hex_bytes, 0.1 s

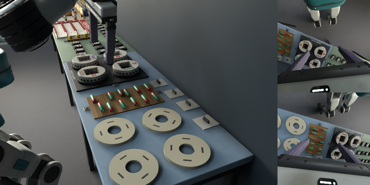R -129 274 757, -11 98 18, -46 -21 86, 128. L -383 198 1041, 0 100 0, -81 0 59, 128. Base. Camera 483, -1 51 86, 100 2 0

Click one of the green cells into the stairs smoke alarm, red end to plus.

7BB8038867F281E845000800800800800800800000800800800
